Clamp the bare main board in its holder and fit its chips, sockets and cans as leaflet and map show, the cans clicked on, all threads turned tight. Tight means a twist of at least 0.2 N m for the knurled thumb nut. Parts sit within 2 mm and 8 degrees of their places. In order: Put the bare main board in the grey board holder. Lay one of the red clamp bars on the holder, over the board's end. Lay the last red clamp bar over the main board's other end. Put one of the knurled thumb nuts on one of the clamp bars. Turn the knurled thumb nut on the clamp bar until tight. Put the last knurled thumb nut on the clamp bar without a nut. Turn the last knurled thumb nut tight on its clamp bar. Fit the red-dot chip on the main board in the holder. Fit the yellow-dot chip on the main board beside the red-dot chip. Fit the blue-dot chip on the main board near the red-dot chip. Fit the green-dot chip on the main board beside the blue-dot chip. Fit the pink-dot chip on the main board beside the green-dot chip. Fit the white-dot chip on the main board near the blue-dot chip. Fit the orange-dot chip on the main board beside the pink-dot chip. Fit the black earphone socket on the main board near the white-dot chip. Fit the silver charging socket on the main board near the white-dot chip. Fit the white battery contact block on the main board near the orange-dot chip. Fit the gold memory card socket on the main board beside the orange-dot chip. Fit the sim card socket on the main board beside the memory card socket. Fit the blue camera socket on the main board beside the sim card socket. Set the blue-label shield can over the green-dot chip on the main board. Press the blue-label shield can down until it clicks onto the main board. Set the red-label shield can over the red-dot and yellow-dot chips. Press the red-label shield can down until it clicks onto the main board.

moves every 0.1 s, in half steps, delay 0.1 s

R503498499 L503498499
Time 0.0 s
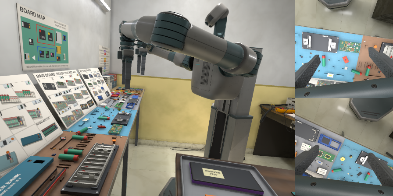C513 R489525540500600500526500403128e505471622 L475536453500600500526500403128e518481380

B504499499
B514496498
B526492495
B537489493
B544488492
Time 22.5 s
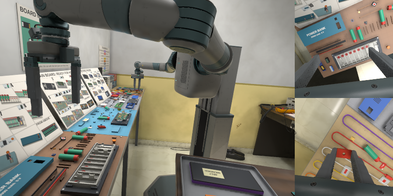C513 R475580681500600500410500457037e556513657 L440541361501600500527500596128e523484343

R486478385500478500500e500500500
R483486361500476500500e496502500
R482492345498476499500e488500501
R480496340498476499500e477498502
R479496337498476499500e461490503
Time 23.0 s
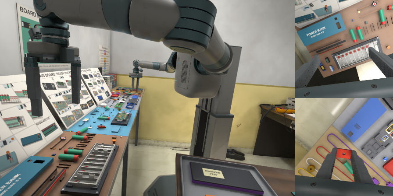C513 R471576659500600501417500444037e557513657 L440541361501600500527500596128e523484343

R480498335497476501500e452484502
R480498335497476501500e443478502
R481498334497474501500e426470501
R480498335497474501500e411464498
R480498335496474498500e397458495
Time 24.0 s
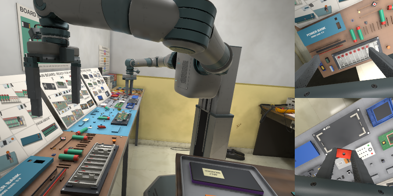C513 R463576597500600501439501420037e527501655 L440541361501600500527500596128e523484343

R481500334497476501500e338440434
R483498334498476499500e333440418
R485498334498476499500e335444405
R492498334498474499500e341452393
R499498334497474501500e349458381
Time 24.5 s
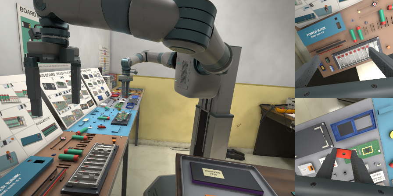C513 R459576566500600501453501412037e497490642 L440541361501600500527500596128e523484343

R510498335497474501500e357466370
R519498335497476501500e366472358
R527498336498476499500e374478354
R531500336498476499500e384484343
R533500337498476499500e396488338
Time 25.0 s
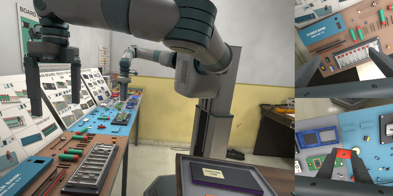C513 R462576534500600501468501405037e469483617 L440541361501600500527500596128e523484343

R533502342498476499500e409492333
R530502361498476499500e429498352
R526506386498474499500e448502373
R520510416497476501500
R515514443497476501500
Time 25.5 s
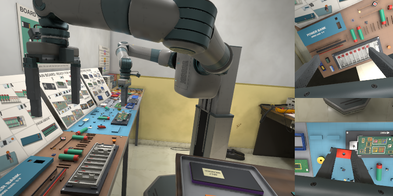C513 R467577507501600501484501401037e453481587 L440542361501600500527500596128e523484343

R510514467497478501500
R506514483498482499500
R504512493
R501510498500494500500
hold
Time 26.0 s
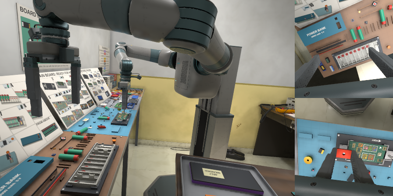C513 R469580501501600500496500400037e450483578 L440541361501600500527500596128e523484343

hold
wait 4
R502500505
hold
hold
R503500504
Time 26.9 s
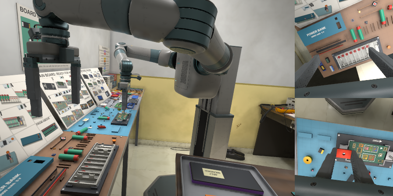C513 R468581501500600500497500400037e449484578 L440541361501600500527500596128e523484343

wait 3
R504500502
R504502502
hold
R502504501
R502506501
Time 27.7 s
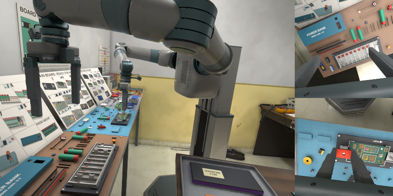C513 R469581501500600500497500400037e449484578 L440541361501600500527500596128e523484343

R501510503
R501514503
R501514503
R502516501
R504514502
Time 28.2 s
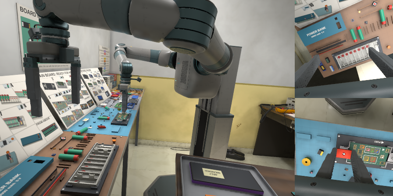C513 R469583501500600500497500400037e449486578 L440541361501600500527500596128e523484343

R504514502
R501512503499500502500
R501510503
hold
R502504501
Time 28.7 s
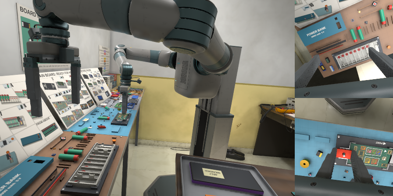C513 R469586501500600500497500400037e449488578 L440541361501600500527500596128e523484343

hold
hold
hold
hold
R501498503500500500510
R503498504500500500507
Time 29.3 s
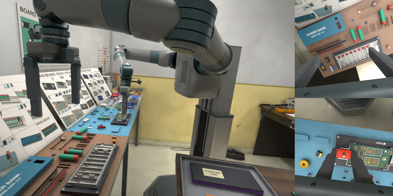C513 R469587501500600500497500400037e449488578 L440541361501600500527500596128e523484343

hold
hold
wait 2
R502490501
R500480500
R499466493
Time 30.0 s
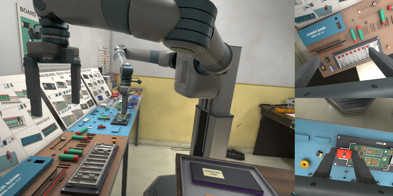C513 R469586501500600500497500400044e449488578 L440541361501600500527500596128e523484343

R493456483500498500500e500466487
R484452461500492500500
R473458437500484500514
R463468410500474500500
R453480389500466500500
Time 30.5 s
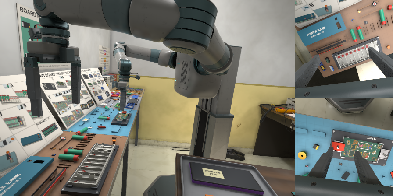C513 R467579496500600500500500400055e449483574 L440541361501600500527500596128e523484343

R449490375500462500500 L502498501
R445494369498458499500e488512377
R446496367498458499500e492514377
R445498369497458501500e498516376
R445502369497458501500
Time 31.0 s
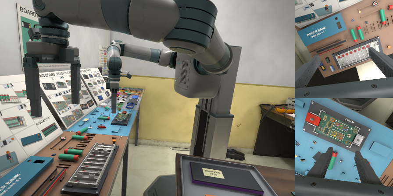C513 R456577470501600501527500404058e446483553 L440541361501600500527500596128e523484343

R445508374499458502500
R452518391499462502500
R463526414499468502500
R476534445
R488534470
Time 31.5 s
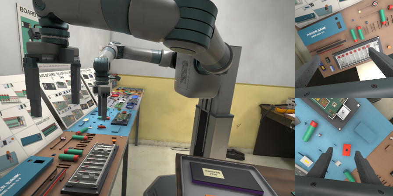C513 R447580448501600501551500414058e447488531 L440542360501600500527500596128e523484343

R495530488
R499524497
R500514500
R502510501
hold
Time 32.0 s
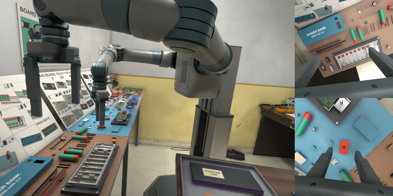C513 R445585445501600501553500415058e448492527 L440541361501600500527500596128e523483343

hold
hold
R501498503
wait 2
R501500503496500503473
R503502504493500510500
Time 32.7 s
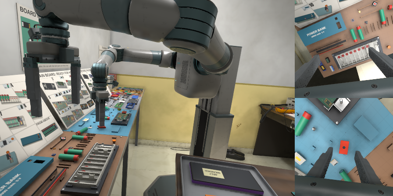C513 R445586445500600500553500415058e448493527 L440541361501600500527500596128e523484343

R505504507490498515500
R507506508488498519500
R507506508488498519500
R508506506487500518500
R506506505487500518500
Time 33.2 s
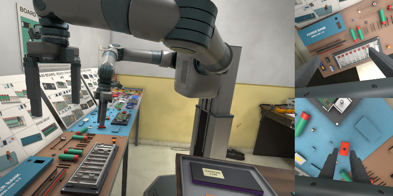C513 R446587446492600495554500416031e447492530 L440541361501600500527500596128e523484343

R506506505487500518500
R504508504490500515500e498496513
R503510504
R500510500
R500510500
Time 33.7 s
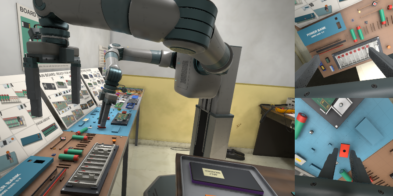C513 R446589447481597487554499416031e447491533 L440541361501600500527500596128e523484343

R500508500
hold
R501502503
hold
hold
hold
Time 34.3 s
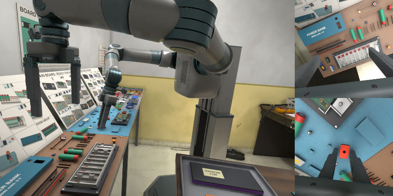C513 R446590446481597487554499416031e447492533 L440541361501600500527500596128e523484343

R502498501500498500469
hold
hold
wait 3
R503496504
R503490504
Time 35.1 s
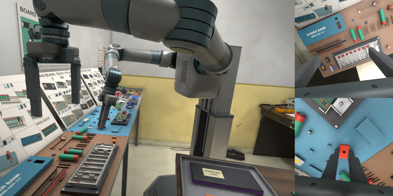C513 R446591446481597487554499416023e447492533 L440541361501600500527500596128e523484343

R500480504501502498500
R500466504509502487500
R502454505515506474500
R509448509519520467500
R516448513517540466500
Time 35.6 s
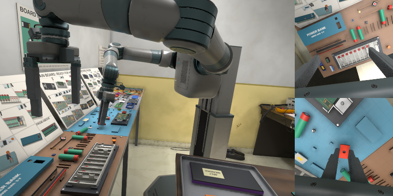C513 R446587447485598491553500415023e447490532 L440541361501600500527500596128e523484343

R524452519510564476500
R529458526505582487500e502472505
R535466533501592494500e501466516
R538476540501596498500
R540484540501598498500
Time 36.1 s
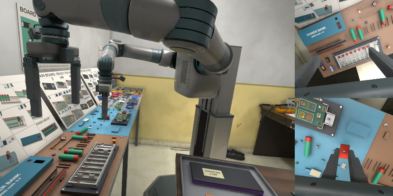C513 R450578451499600499509500400023e447485532 L440541361501600500527500596128e523483343

R541490539500598500500
R541494539500598500500
R542496541500598500500
R544498542500598500500
R544500542500600500500e501484521
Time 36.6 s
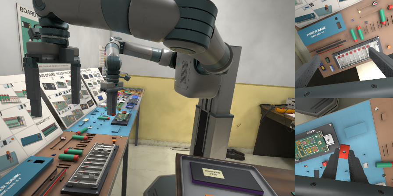C513 R458576458499600500447499415023e447480537 L440542361501600500527500596128e523484343

R542502541498600499500e501484521
R541506539498600499500e501486521
R536510536499598497500e501494512
R532514530501594498500
R521516520501584498500
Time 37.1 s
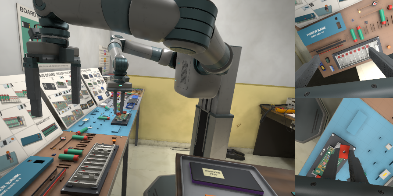C513 R465578465499600500406499465023e448476541 L440541361501600500527500596128e523484343

R512514513500568500500
R507512508500544500500
R504508504
hold
hold
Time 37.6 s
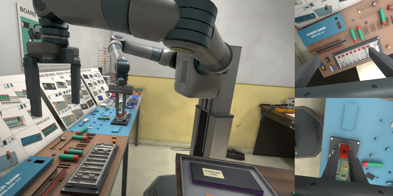C513 R467580467500600501400500501023e447477541 L440542361501600500527500596128e523484343

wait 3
R499500502500502500500
R500502500497504501500
R500506500
R502510501
R501512503
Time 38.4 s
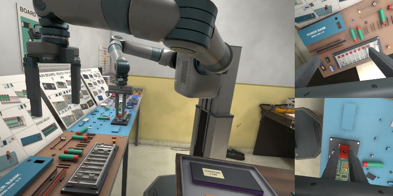C513 R467581467500600500400500503023e447477541 L440541361501600500527500596128e523484343

R501514503
R501514503
R501514503
R501514503
R503512504
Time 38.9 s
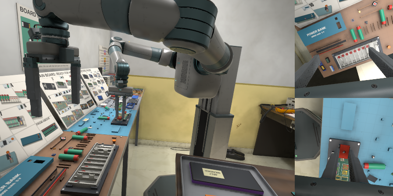C513 R467583467500600500400500504023e447480541 L440541361501600500527500596128e523484343

R503510504
hold
R502504501
R502502501
hold
